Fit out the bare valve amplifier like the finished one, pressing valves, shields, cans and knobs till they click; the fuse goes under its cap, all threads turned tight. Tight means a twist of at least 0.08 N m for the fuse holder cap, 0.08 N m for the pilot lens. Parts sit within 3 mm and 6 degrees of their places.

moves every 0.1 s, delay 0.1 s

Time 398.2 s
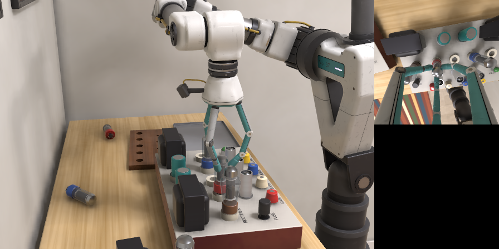C520 R520604478501600502549497587024t500483699i517510699m485509699e493527561

R501513499
R500514500i473486489
R500512500t500518494i475485490m526485489
hold
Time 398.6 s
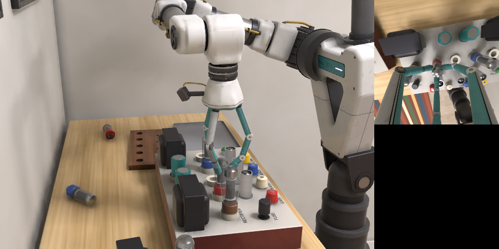C520 R520606478501600502549497587023t500484698i517511698m485509699e493528560

hold
R501508500
R501505500
R501503500
R501501500
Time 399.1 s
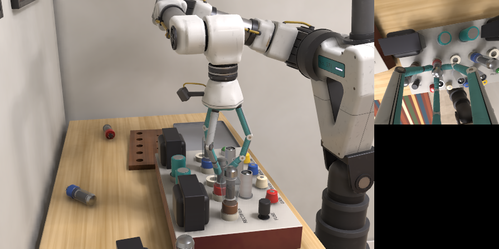C520 R520606478501600502549498587023t500483698i517511698m485509699e493529560

R501501499
hold
hold
Rt500514495i481488493m520489492
Rt500505499i493496498m507496498
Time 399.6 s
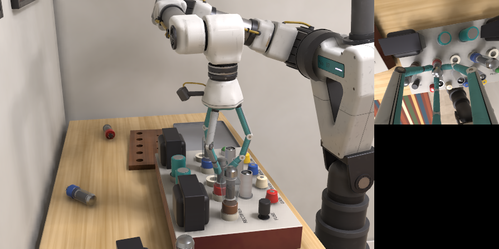C520 R520605478501600503549497587024t500483698i517511698m485509699e493528560

Rt500499500i501500500m499500500
Rt500499500i501501500m499500500
Rt500498500i501501500m499501500
Rt500498500i502501500m499501500
Rt500494500i505502500m494504500
Rt500492501i506503500m492505500
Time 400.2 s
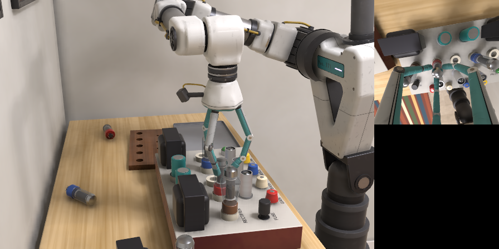C520 R520606478501600503549497587029t500480698i520512699m482510699e493529560

Rt500493501i504502500
Rt500496501i502501501
hold
Rt500499500
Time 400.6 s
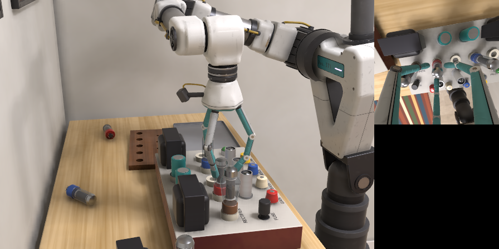C520 R520606478501600503549497587045t500472699i525515699m474515699e493529560

Rt500499500
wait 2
R501494500t500501500i498498499m502499500
R501488500t500506499i492495498m508496498
R501476499t500501500i498499500m502499500
R499468500500499500500t500506499i493496499m507496499
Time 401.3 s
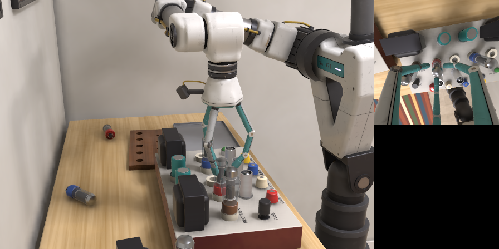C520 R520604478501600503549497587037t500474699i521512698m479513698e493528561

R486467503500492500500t500498501i503502501m497501501
R469473507500484500500
R450486512500475500500
R437500515499470500500
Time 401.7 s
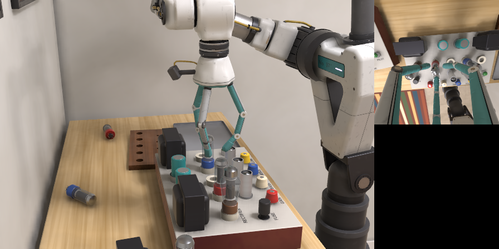C520 R513593479501600502539497592040t500473700i523513699m477513699e494525563

R431511516499466500500e493520525
R429516517499465500500
R430520517499465500500
R431523517499465501500
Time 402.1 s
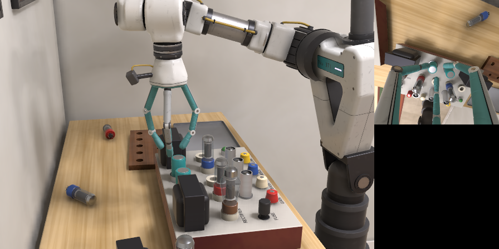C520 R489597485501600501500499600041t500473700i523514699m477513699e491531572

R431525516499465501500
R432527516499465501500
R434530515500465501500
R436534515500465501500
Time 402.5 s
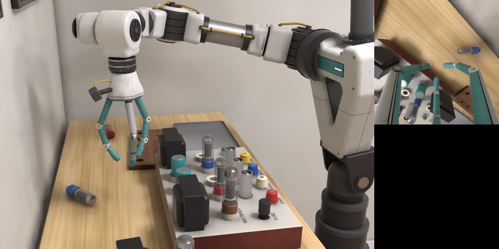C520 R464606491501600500459500591041t500473700i523514699m477513699e490539575

R441539513499465502500
R450542512499467502500
R466537509499474501500
R481529505500482501500
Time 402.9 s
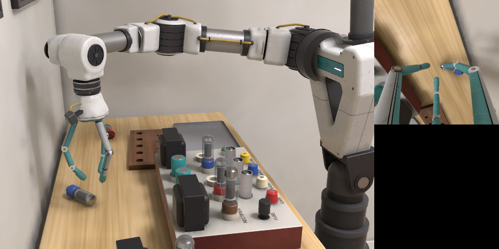C520 R446618495501600500430501571041t500473700i523514699m477513699e488548573

R492516501500490501500
hold
hold
hold
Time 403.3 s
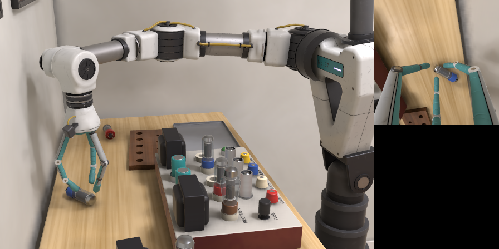C520 R440626496500600500419500559041t500473700i523514699m477513699e488552572

hold
R504502502
R506506504
R507513506500501500500
R505518505
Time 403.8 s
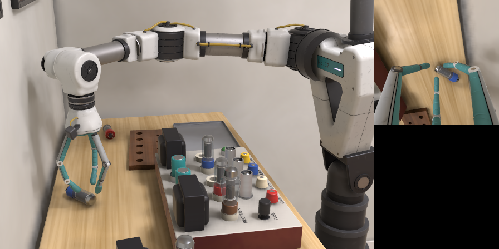C520 R441628497500600500419500559041t500473700i523514699m477513699e488552573

R504520503500501500500
R503519500
R502514499
R501510499
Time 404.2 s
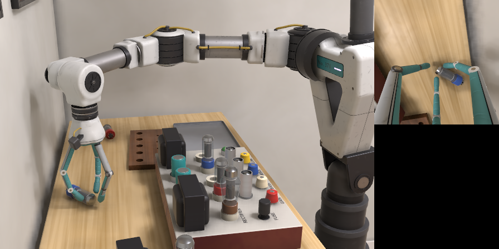C520 R442634498500600500420500560041t500473700i523514699m477513699e488556575

R501505500
hold
hold
hold
Ri498499501m502499501
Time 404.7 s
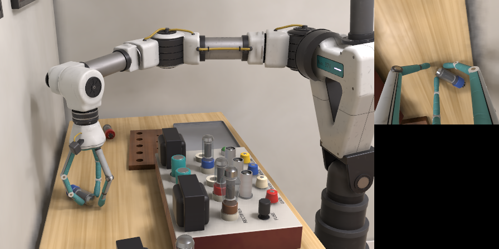C520 R442637499500600500420500560041t500473700i523514699m477513699e488557575

hold
hold
Ri498499501m502499501
hold
Ri498499501m502499501
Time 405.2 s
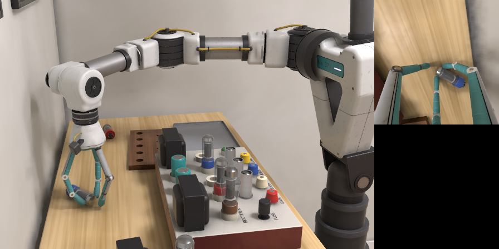C520 R442637499500600500420500560038t500473700i521512701m479512701e488557575

Ri498498501
Ri498498500m503499500
Ri497498500m503499500
Ri496498499
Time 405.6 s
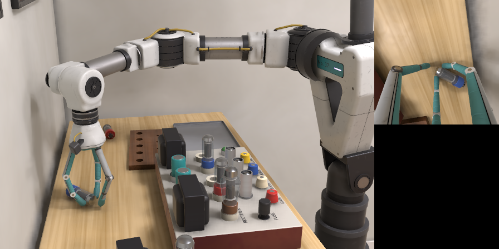C520 R442637499500600500420500560036t500473700i521511702m480511701e488557575

hold
hold
R503494498501500502500
R506488497502500504500m503499500
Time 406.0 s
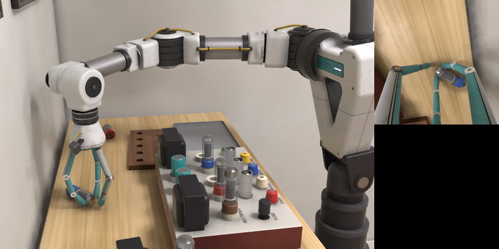C520 R442637499500600500420500560036t500473700i520511702m480511702e488557575

R508482496507500510500i497500500
R510479498513500517500
R510479501517500522500
R509480505517500523500e503467484
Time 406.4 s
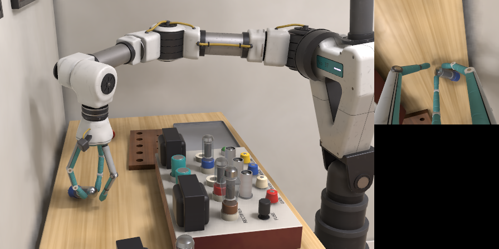C520 R443631499486599510421483559036t500473700i520511702m480511702e488552574

R504479512512500516500
R498478518
R489478522496500495500
R483481523489500485500
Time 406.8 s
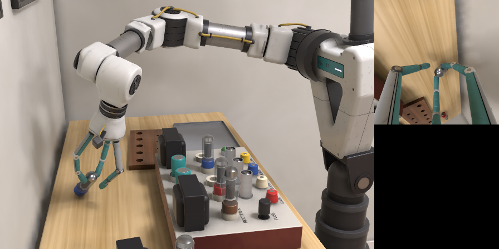C520 R443624504470593522426463555036t500473700i520511702m480511702e489542572

R477484522485501479500
R476488519485500479500
R480492514487500483500
R487495510491500489500
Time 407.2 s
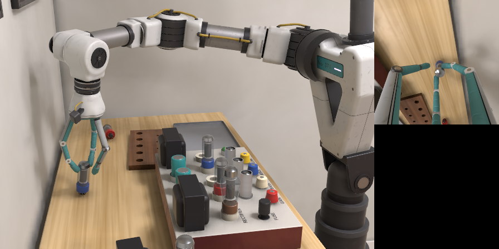C520 R437620510489599508421487559036t500473700i520511702m480511702e489545582

R494498505495500494500
R498500501
R501503499500500500500
R501504499
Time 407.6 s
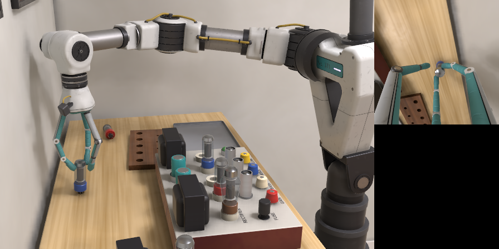C520 R434619512500600500420500560036t500473700i520511702m480511702e489548583

hold
R501502500
hold
hold
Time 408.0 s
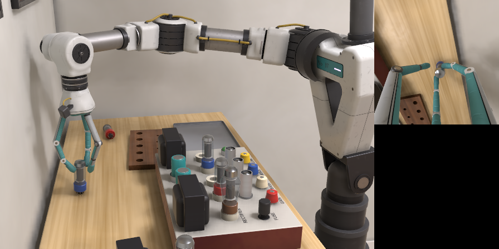C520 R434620512500600500420500560036t500473700i520511702m480511702e489548583

hold
R506498501498500498500
R510496503497500496500
R513496505495500494500
R514496505495500494500
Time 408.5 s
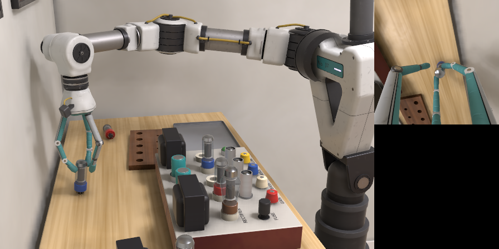C520 R435620512501600499420501560036t500473700i520511702m480511702e489549585

R510499504497500495500
R506501502
R503502500
hold
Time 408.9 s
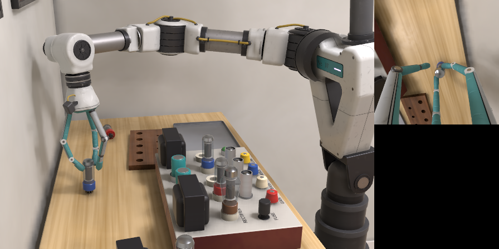C520 R439620514508600494420510559036t500473700i520511702m480511702e489550588

R502500499500500500500
hold
hold
hold
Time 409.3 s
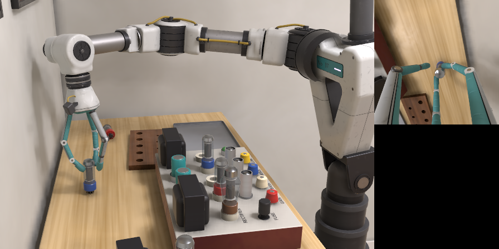C520 R440620513508600494420510559036t500473700i520511702m480511702e489551588

R501500500i499500500m501500500
Ri500500501m500500501
Rt500499500i501501500m499501500
Rt500498500i501501500m499501500
Rt500497500i502501499m498501499
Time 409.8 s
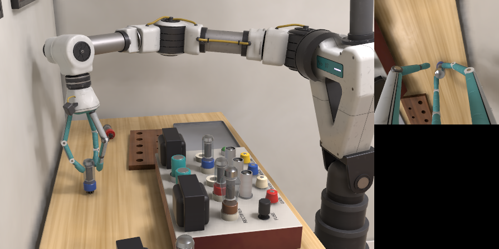C520 R440621514508600494420510559037t500473700i521511703m479511703e489551588

Rt500497500i503501499m497502499
Rt500497500i505503499m495503499
Rt500500499i503502498m497502498
Rt500502500i501501498m500501498
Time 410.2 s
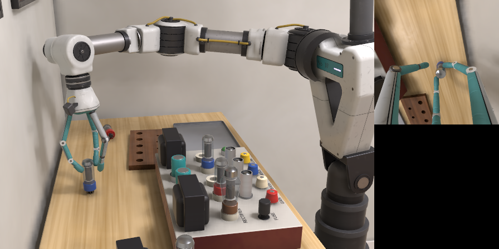C520 R440621514508600494420510559045t500469700i524513702m476513702e489551588

Rt500504500i499500498
R501499500501500502500i499500499
R499500500502500504500t500502500i499500500m501500500
R498501501504500505500
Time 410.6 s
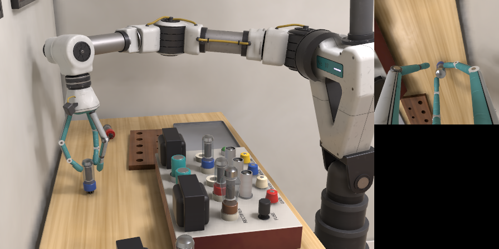C520 R439621514507600494420509560043t500472699i524514699m476514700e489551588

R497501501505500506500m501499500
R498501500504500506500
hold
hold
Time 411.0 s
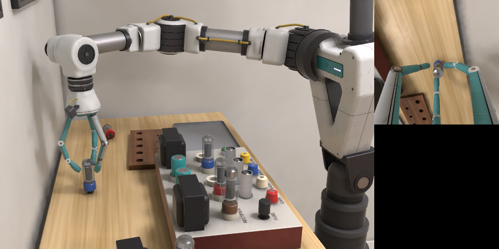C520 R438622514501600499420501560042t500473699i524514700m477513700e490549588

R501499500
hold
hold
Rt500505500i495497500m505497500
R501499500
